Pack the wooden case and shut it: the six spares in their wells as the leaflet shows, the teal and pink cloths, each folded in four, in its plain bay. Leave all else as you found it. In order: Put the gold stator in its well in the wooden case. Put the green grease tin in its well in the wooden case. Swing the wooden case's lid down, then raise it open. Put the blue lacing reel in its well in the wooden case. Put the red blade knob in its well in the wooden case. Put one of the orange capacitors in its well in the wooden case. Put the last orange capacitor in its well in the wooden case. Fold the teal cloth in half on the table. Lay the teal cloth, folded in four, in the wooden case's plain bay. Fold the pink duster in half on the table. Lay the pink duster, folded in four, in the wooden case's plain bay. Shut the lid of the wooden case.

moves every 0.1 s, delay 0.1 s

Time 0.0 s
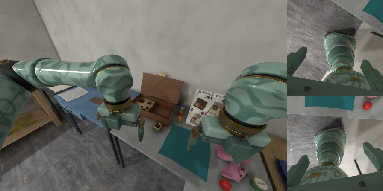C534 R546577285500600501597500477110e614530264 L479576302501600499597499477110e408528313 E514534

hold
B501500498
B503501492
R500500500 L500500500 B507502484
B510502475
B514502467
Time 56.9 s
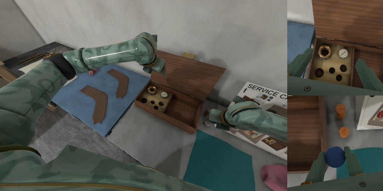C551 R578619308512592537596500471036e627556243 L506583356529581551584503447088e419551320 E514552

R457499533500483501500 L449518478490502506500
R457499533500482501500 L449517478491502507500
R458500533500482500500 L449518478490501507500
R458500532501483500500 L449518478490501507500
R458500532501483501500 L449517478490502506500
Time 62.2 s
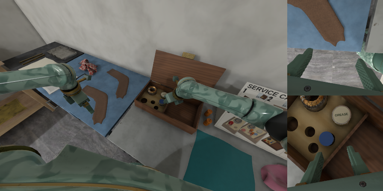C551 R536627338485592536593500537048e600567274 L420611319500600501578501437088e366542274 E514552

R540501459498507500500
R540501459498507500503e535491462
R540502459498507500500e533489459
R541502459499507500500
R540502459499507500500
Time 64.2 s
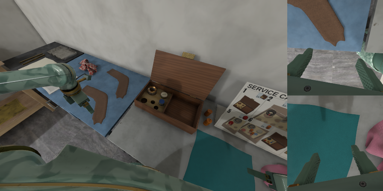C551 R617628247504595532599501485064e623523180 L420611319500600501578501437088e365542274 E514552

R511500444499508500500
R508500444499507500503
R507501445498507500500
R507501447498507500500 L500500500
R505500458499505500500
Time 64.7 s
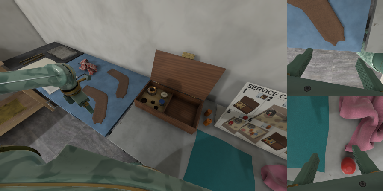C551 R622629219508595529596500471067e612512169 L420611319500600501578501437088e365542274 E514552

R504500471499503500500
R502500485499502500500
hold
hold
hold
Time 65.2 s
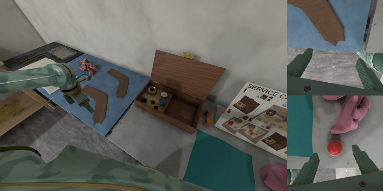C551 R624629208510596528594500467067e609510167 L420611319500600501578501437088e365542274 E514552

hold
hold
R500500501
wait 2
R500500500
hold
R500502500500500500497
R499511501
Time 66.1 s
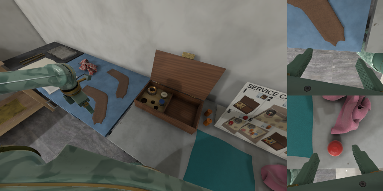C551 R624629208510596528594500467067e610510167 L420611319500600501578501437088e365542274 E514552

R499522503500500500495
R499529503
R499531503500500500495e503535491
R499527501e502530494
R499521500e502524498
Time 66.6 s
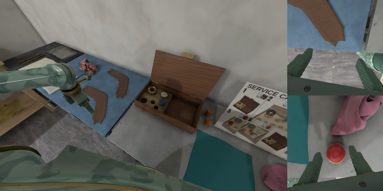C551 R623642210510595528594500467054e611523164 L420611319500600501578501437088e365542274 E514552

R500511500e502512500
R500504500e501504500
R500500499
R500499500499500500460
R500499500500500500460
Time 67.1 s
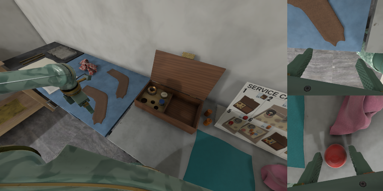C551 R623646210510596528594500467052e612530163 L420611319500600501578501437088e365542274 E514552

R500500500500500500460
R500500499500500500490
R500500500500500500490
R500500500500500500490
R500498500
R500489500
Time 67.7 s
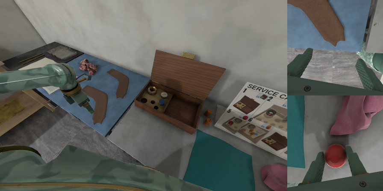C551 R623646210510596528594500467042e612530163 L420611319500600501578501437088e365542274 E514552

R500477500
R499462502
R499453507
R499458522501498500500
R498470539501495500500
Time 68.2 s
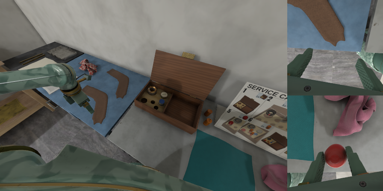C551 R623628214509596527595500468042e611510168 L420611319500600501578501437088e366542274 E514552

R496485551501494500500
R495495556501493500500e521513519
R495499557501493500500e523521521
R495499557500493500500e523524523
R494499557500493500500e522527525
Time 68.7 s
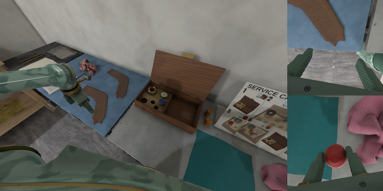C551 R620624239506596528598500479042e619513178 L420611319499600501578501437088e365542274 E514552

R492499556501493500500e521528528
R489500555501493500500e519532529
R484499554501493500500
R478499552500492500500
R473499549500492500500
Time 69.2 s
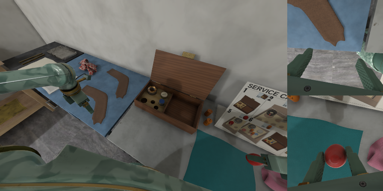C551 R612623270502596529600500494042e631533196 L420611318500600501578501437088e365542274 E514552

R468500545501492500500
R463499542501492500500
R459499539500492500500
R456499535500493500500
R454499532501493500500e492530546
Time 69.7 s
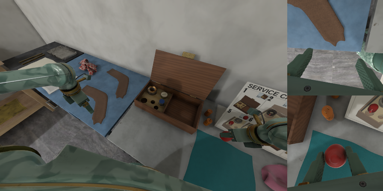C551 R592623292498596529600500508042e632553218 L420611318499600501578501437088e365542274 E514552

R452499531501492500500
R452499531500492500500
R453500530500492500500
R453500531500492500500
R453499531500492500500
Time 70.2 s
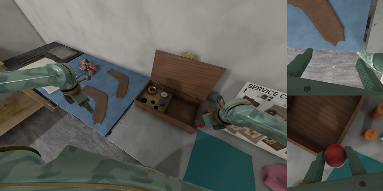C551 R569623306494596529598500521042e626565238 L420611319499600501578501437088e365542274 E514552

R453499530500492500500
R453499530501493500500
R453498530501493500500
R454499530501492500500
R454499530501492500500
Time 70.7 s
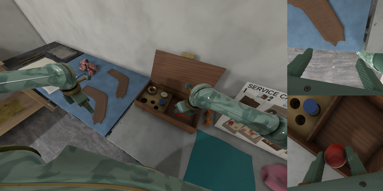C551 R544623323490596527594500534042e609572262 L420611319499600501578501437088e365542274 E514552

R454499531501493500500
R453499530500493501500
R453499530500492501500
R454499531501492500500
R454499531501493500500
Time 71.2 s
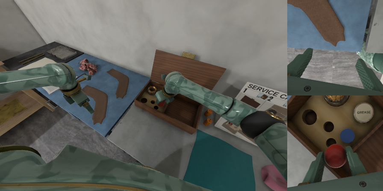C551 R517623340486596525587500549042e580573282 L420611319499600501578501437088e365542274 E514552

R455498530501493500500
R456500529501493501500
R466510523502494501500
R478519516502496500500
R490524508
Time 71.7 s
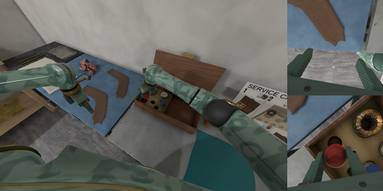C551 R497626352483596524582500558042e558570288 L420611319499600501578501437088e366542274 E514552

R498522503
R501514501
R502505500500500501500
hold
hold
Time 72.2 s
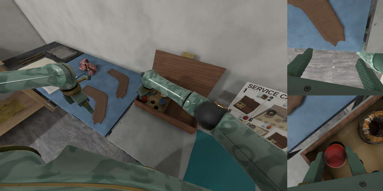C551 R495634354483596524581500558042e551572286 L420611319500600501578501437088e366542274 E514552

hold
hold
R499504501
R499509502
R499510501
R499508500
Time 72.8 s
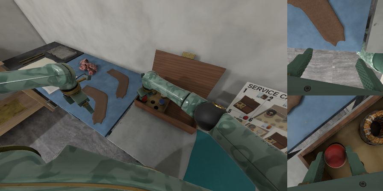C551 R495636355482596524581500558042e550573286 L420611319500600501578501437088e365542274 E514552

R500508500
R500508500
R500508499
R500508499
R501509500
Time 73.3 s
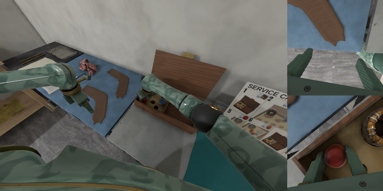C551 R495641355483596524581500558042e547574285 L420611319500600501578501437088e365542274 E514552

R500508500
R500505499
hold
hold
hold
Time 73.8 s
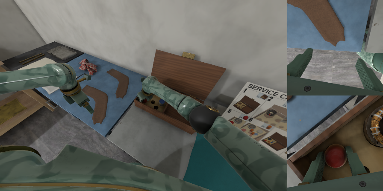C551 R495644355483596524581500558042e546575285 L420611319500600501578501437088e365542274 E514552

hold
R500500500500500500510
R500500500500500500509
R500499500
hold
hold
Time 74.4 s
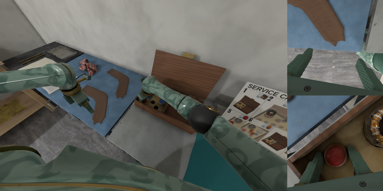C551 R495644355483596524581500558051e545575285 L420611319500600501578501437088e365542274 E514552

hold
R500498499
R500489499
R501478500
R504466500500502500500
R509459498500504500500e525487507
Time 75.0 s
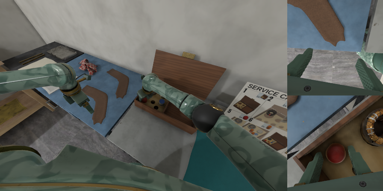C551 R495638355483596524582500558051e548574285 L420611319500600501578501437088e365542274 E514552

R523470494500510500500
R536486492499515500500
R543497490499518500500
R544500490499519500500
R544501490499519500500
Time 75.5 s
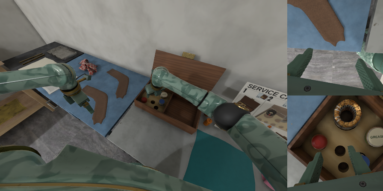C551 R514627351490596528594500534051e570573285 L420611319500600501578501437088e365542274 E514552

R543501490499519500500
R544501490499518500500
R544501490499518500500
R544501490499518500500
R544500489499519499500
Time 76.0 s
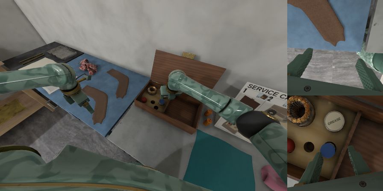C551 R534627347498596528600501504051e583574280 L420611319500600501578501437088e365542274 E514552

R543500489500519499500
R543500490500518500500
R543501490499518500500
R543501489499518500503
R542500489499518500500
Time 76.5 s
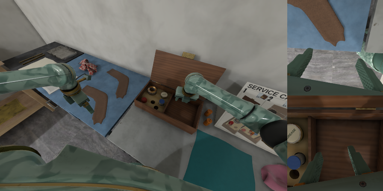C551 R558628341507596526595501470052e597573272 L420611319500600501578501437088e365542274 E514552

R543500489500518500500
R543500489500519499500
R543500489499519499500e518492486
R543500489499518500500
R543500489500518500500
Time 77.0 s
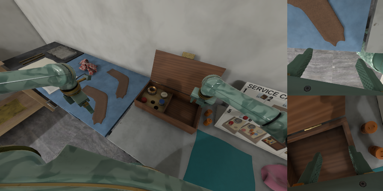C551 R583628336516596521578500437054e610570262 L420611319500600501578501437088e365542274 E514552

R542501488500518500500
R541500489499518500500
R535500491499515500500
R525500493500511499500
R513500496500506499500
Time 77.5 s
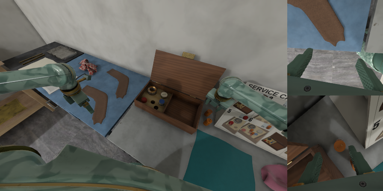C551 R602628331522597515557500418054e616568256 L420611319500600501578501437088e365542274 E514552

R505499498
hold
hold
R499509500500500501496
R498518500500499501490
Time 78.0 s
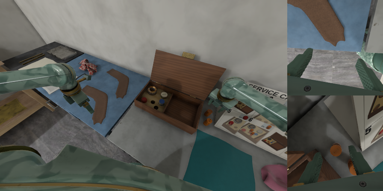C551 R604628331522596515555500417053e616568256 L420611319500600501578501437088e365542274 E514552

R499524500
R499525500500500500496
R499523500
R500518500
R500510499
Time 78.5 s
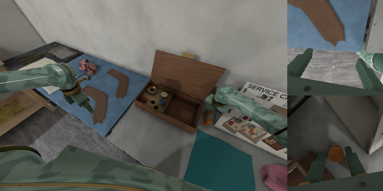C551 R603642331521597514555500417040e613574256 L420611319500600501578501437088e365542274 E514552

hold
hold
R500499500500500500460
hold
hold
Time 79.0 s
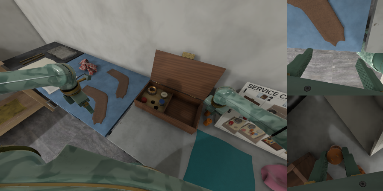C551 R603642331521597514555500417028e612574256 L420611319500600501578501437088e365542274 E514552

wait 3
R500498500
R500489500
R500478500
R499464500
R495455501500499500500
R482457504500496500500
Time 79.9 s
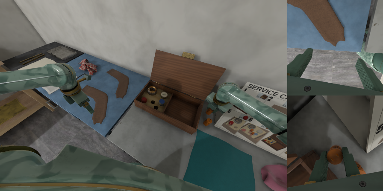C551 R603634331521597515556500417028e614571256 L420611319500600501578501437088e365542274 E514552

R467467508499493500500
R455481511499491500500
R450493512500490500500
R448499513500489500500
R447500513500489500500
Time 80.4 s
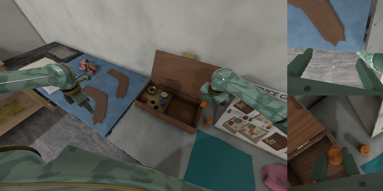C551 R582620335519597517567500426028e608567266 L420611319499600501578501437088e365542274 E514552

R447499512501490501500
R448499511501489500500
R448499512500489500500
R447500512500489500500
R447500512500489501500
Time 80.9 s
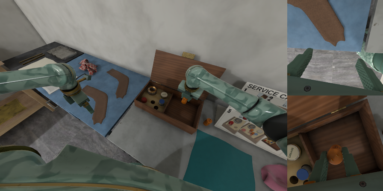C551 R557620341516597520579500439028e595569276 L420611319499600501578501437088e365542274 E514552

R448499512501489501500
R447499512501490500500
R447499511501490500500
R448500511500489500500
R452502511500489500500
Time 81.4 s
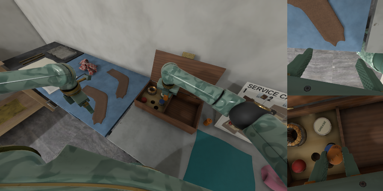C551 R529620347511597523590500456028e574569286 L420611319499600501578501437088e365542274 E514552

R463511508501492500500
R477521505501495501500
R490524502501498501500
R498522500
R501513500
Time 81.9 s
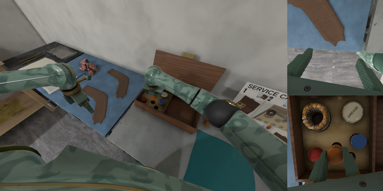C551 R512628351508597524594500467028e558571287 L420611319500600501578501437088e366542274 E514552

hold
hold
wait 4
R501499499
hold
hold
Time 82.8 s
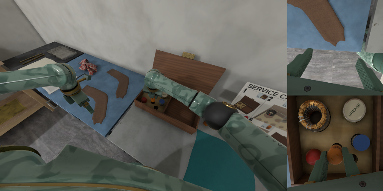C551 R512631351508597524594501467028e558572287 L420611319500600501578501437088e366542274 E514552

hold
R500504499
R500508499
R500509500
R500508500
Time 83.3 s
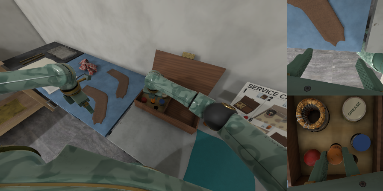C551 R512633351508597524594500467028e557573286 L420611319500600501578501437088e365542274 E514552

R500507500
R500507499
R500508499
R500510499
R500510500
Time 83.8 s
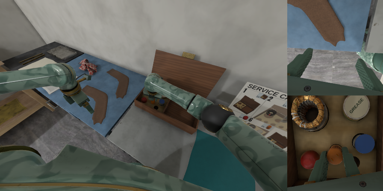C551 R512638351508597524594500467028e556575285 L420611319500600501578501437088e366542274 E514552

R500508500
R500504500
hold
hold
R500500499500500500510
R500500499500500500509
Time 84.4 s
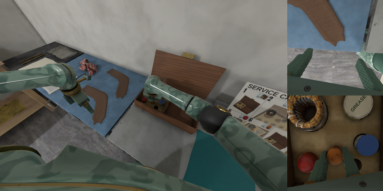C551 R512641351508597524594501467028e555576285 L420611319500600501578501437088e366542274 E514552

hold
hold
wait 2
R500497500
R500488500e504493503
R502478499e509490505
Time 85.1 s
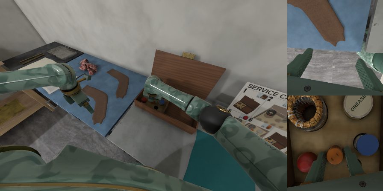C551 R512641351508597524594501467037e555576285 L420611319500600501578501437088e366542274 E514552

R510470495499500500500e521490504
R521468490498500501503
R534477485497499501500
R545492480495499501500
R550501477495500501500
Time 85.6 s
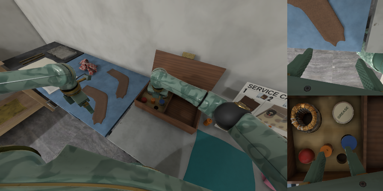C551 R522627346507597522595501468040e574572284 L420611319500600501578501437088e366542274 E514552

R551502476495500501504
R551502477495500502500
R551501477495500502500
R551502476494499501500
R550502476494499501504
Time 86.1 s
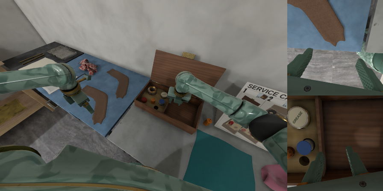C551 R547628336504599515595501468044e593573275 L420611319500600501578501437088e365542274 E514552

R550501477495500502500
R550501477495500502503
R551501477495500501500
R550501477496499501500
R549501477496499501500
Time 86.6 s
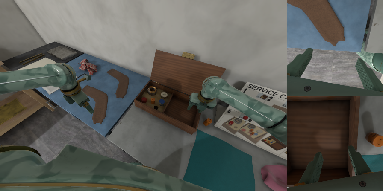C551 R573628324502600507595500469051e611570260 L420611319500600501578501437088e365542274 E514552

R546501478495500501503
R537500483496500501500
R526500488498500501500
R513500494
R504500498499500500500
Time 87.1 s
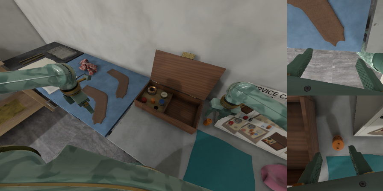C551 R595628314500600501596500470054e621566248 L420611319500600501578501437088e365542274 E514552

hold
hold
R499509500500500499496
R499519499500500499490
R499525499
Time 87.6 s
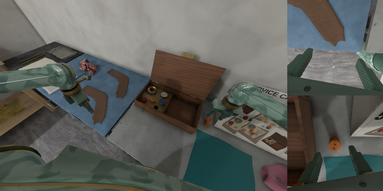C551 R596631314501600500596499470044e620568248 L420611319500600501578501437088e365542274 E514552

R499526500501501500496
R500523500
R500518499500500500500
R500510500
hold
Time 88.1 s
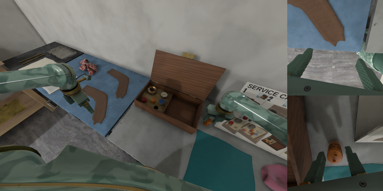C551 R596642314501600500595500470040e618572248 L420611319500600501578501437088e365542274 E514552

hold
R500499499500500500460
hold
hold
hold
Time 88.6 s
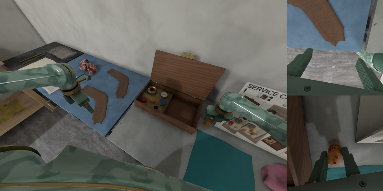C551 R596643314500600500595499470028e618573248 L420611319500600501578501437088e365542274 E514552

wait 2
R500498500
R500489500
R499477500
R498463501
R495454502
R482458506
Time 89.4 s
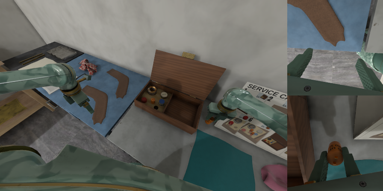C551 R595634314501600500595499470028e620569248 L420611319500600501578501437088e365542274 E514552

R467468511
R455482515500499500500
R450493517
R448499517
R448499517
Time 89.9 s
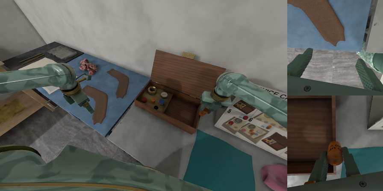C551 R578621320501600500596499471028e615565259 L420611319499600501578501437088e366542274 E514552

R449500516501499500500
R449500516
R449500516
R448499517500499500500e460504527
R449499517
